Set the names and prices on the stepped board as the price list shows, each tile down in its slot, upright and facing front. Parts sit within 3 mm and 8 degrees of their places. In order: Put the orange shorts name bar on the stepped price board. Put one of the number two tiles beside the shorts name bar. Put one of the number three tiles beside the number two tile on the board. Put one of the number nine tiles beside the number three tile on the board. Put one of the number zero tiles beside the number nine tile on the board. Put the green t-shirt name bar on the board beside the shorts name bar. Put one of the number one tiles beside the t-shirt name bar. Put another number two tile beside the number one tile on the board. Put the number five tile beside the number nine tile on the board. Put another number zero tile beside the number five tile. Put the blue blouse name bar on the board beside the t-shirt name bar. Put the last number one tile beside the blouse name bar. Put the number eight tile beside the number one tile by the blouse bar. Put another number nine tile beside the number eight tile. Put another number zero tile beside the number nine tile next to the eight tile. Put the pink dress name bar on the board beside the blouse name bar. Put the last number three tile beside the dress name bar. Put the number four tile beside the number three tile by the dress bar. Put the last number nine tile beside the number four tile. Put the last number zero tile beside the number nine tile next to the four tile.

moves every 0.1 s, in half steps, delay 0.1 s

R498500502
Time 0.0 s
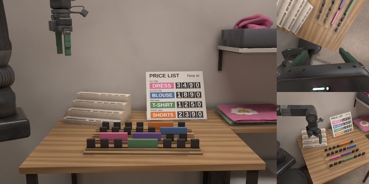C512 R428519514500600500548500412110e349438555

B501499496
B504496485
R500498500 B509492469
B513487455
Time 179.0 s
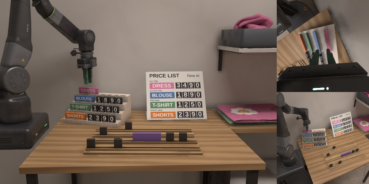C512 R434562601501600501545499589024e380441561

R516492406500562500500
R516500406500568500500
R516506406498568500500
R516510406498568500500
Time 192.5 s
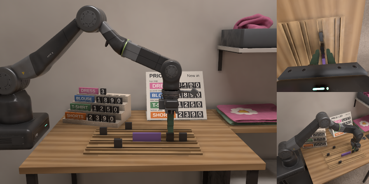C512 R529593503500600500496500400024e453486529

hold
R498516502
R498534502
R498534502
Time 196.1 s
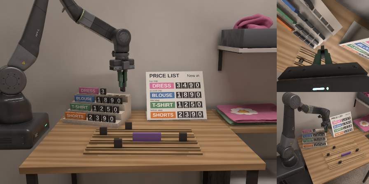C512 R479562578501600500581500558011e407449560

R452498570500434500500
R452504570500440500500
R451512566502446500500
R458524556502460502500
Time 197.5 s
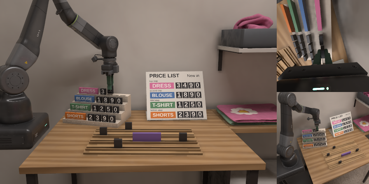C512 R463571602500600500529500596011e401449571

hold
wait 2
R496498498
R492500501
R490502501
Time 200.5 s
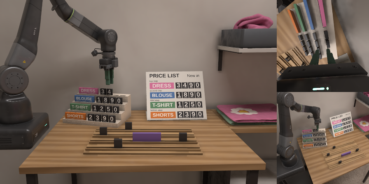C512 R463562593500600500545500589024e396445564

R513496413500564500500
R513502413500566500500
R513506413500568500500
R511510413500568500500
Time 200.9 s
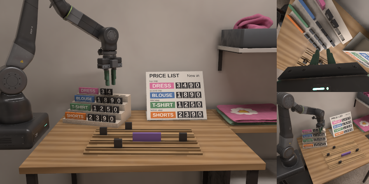C512 R465561577500600500576500565024e396444556

R511512413500568500500
R513514413498568500500
R513516413498566500500
R511518415500566500500
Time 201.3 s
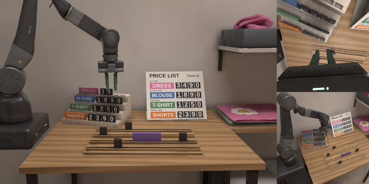C512 R469563555500600501599500512024e399444550

R511518415500568500500
R513520415498568500500
R513522417498566500500
R511522417498566500500
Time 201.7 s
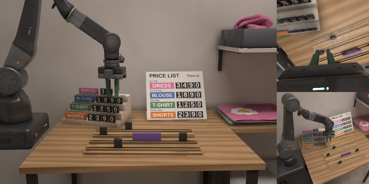C512 R471567539500600501595500468024e404446545

R511524417500568500500
R511526417500568498500
R511528419498568500500
R511530419498566500500
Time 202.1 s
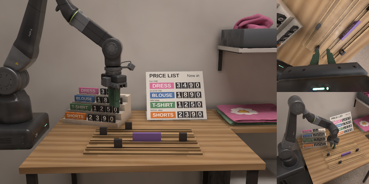C512 R475573519500600501562501422024e412449537

R512532421500566500500
R510534423500562500500
R510538425498552500500
R510544431498538498500
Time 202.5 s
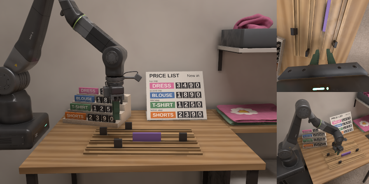C512 R477579504500600501523501403024e420454529

R507546441500526498500
R505540463500514500500
R501532484
R500518496
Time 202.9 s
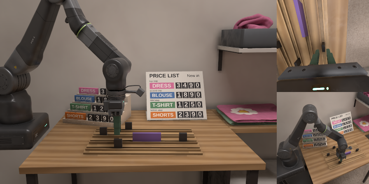C512 R479590489500600501496501400024e428461521

hold
hold
hold
hold
hold
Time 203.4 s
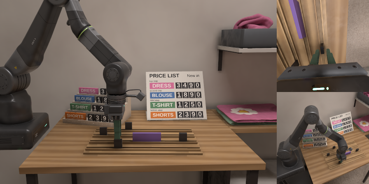C512 R479593488500600500496500400024e430462520

R498498502
R496498504
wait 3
R498518502
R498534502
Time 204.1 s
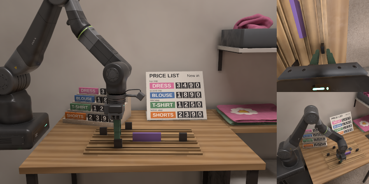C512 R479593489500600500496500400024e430462520

R500534500
R498522500500500498476
R498510500
R498502502
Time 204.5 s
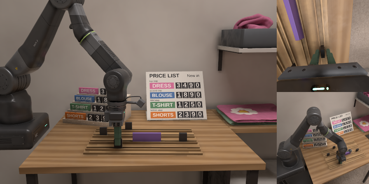C512 R479599489500600500496500400024e434466519

hold
hold
hold
R498496500
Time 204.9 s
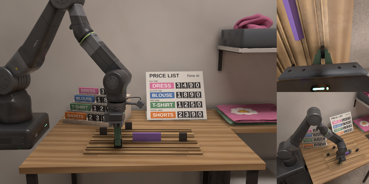C512 R479600489500600500496500400011e434466519

R498480500
R498460504500498500500
R496444522500490500500
R493440543500478500500
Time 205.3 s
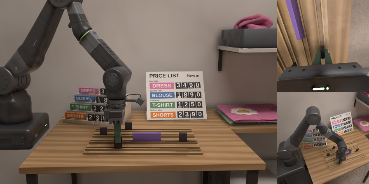C512 R479596489500600500497500400011e431463520

R493446561498464500500
R494454571498450500500
R492462577500440502500
R494466579502434502500
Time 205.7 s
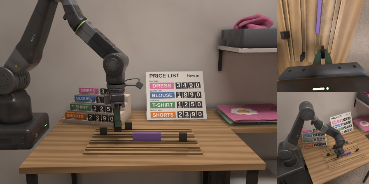C512 R478585499501600500517499401011e423456528

R493468581502432500500
R493470581500434500500
R491472581500434500500
R493476581500432500500
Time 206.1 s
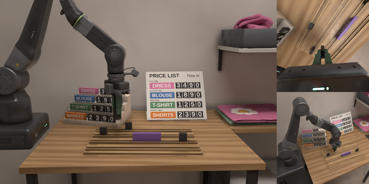C512 R477577518500600500566500425011e416451537

R493476583502432500500
R493476583502432500500
R491478583500432500500
R491480583500434500500
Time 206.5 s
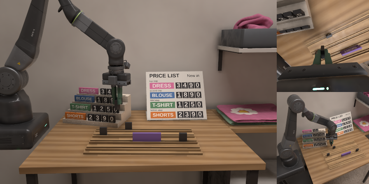C512 R476572536500600500595500468011e411448545

R493482583500434500500
R493482581502432500500
R493482581502432500500
R493484583502434500500
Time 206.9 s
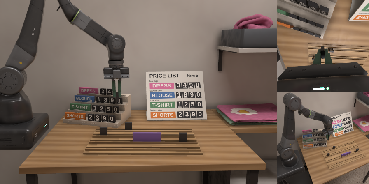C512 R474569554500600499598500518011e406447552

R493486585500434500500
R491488583500432500500
R493490583502432500500
R493492583502434500500
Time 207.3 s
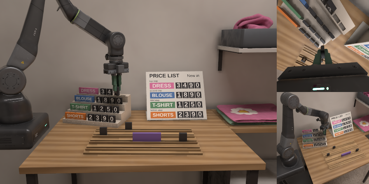C512 R473566572500600499577500564011e404447558

R491496583500440500500
R493502583500448500500
R494512573502460500500
R495520559502474500500
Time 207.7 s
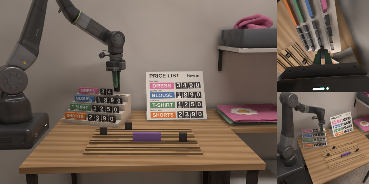C512 R472565590500600499541501591011e404449566

R495524535502486500500
R497522514
R498512500
hold
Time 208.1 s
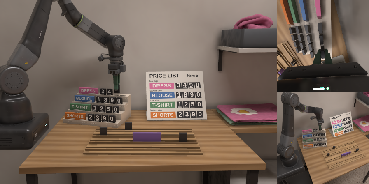C512 R471570599500600500529500596011e406451571

hold
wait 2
R500500496
hold
R498498496
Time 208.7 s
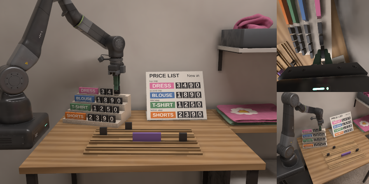C512 R471571599500600500529500596011e406451571

hold
hold
hold
R496500498
R492500501
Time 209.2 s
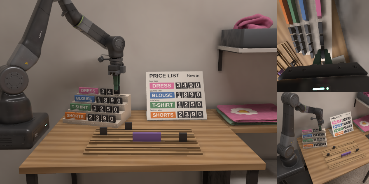C512 R471571599500600500529500596011e406451571

R492502501
R494506498
R496510498
R498510498
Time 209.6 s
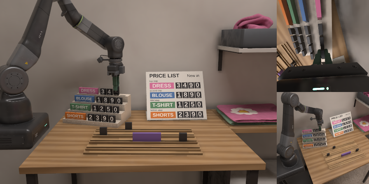C512 R470572599500600500529500596011e406451571

R498510498
R498510498
R498510498
R498506498
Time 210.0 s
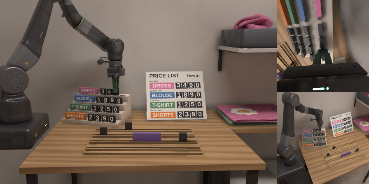C512 R470574599500600500529500596011e407452572

hold
hold
R498500498500500500513
hold
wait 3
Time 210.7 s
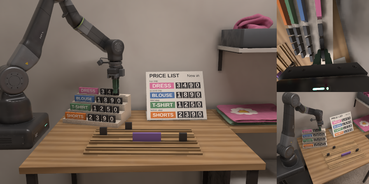C512 R470575599500600500529500596011e408452572

hold
R500488498
R500466498
R507450487
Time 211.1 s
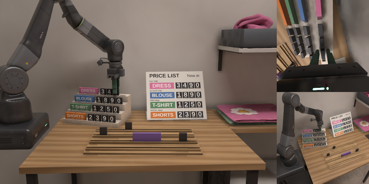C512 R470574599500600500529500596024e407452572

R519446468
R534458451500506500500
R543474438500516500500
R547486432500530500500
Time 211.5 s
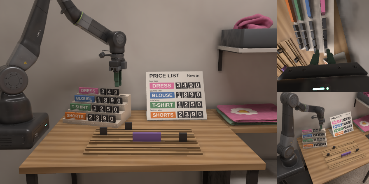C512 R474564593500600500531500595024e405449567

R549494432500544500500
R547500432498554500500
R547504432498562500500
R549506432500568500500
